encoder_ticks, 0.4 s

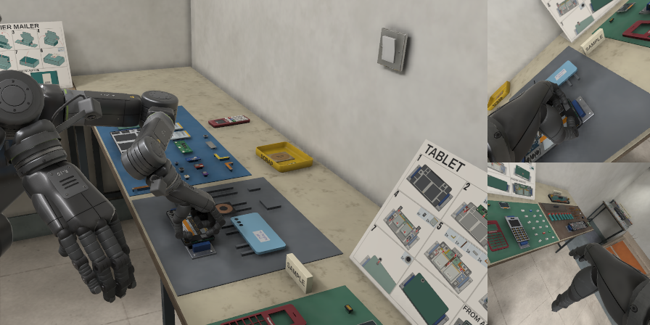R joints 112 66 -71 119 -105 110 -106, 431 -325 253, 0 0 -100, 88 -48 -1, 96, tips 15 -12 123, 21 106 124, 4 106 125, -13 107 122, -28 104 102. L joints 85 33 -87 118 43 -97 103, 481 97 24, 4 -6 -100, -94 -35 -2, 16, tips 17 -25 106, 17 -69 107, 6 -44 74, -10 -41 66, -22 -39 59. Torso joints 232. Base. Camera 675 -837 647, -10 90 -42, 99 11 2
3317,2794,1245,3407,851,3296,839,96,15,-12,123,21,106,124,4,106,125,-13,107,122,-28,104,102,3013,2427,1057,3387,2533,946,3222,16,17,-25,106,17,-69,107,6,-44,74,-10,-41,66,-22,-39,59,232,0,0,2048

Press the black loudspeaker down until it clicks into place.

3317,2793,1245,3405,850,3296,838,96,15,-12,123,21,106,124,4,106,125,-13,107,122,-28,104,102,2999,2426,1047,3386,2514,952,3228,16,18,-25,107,17,-69,108,6,-44,75,-10,-41,66,-21,-39,59,231,0,0,2048
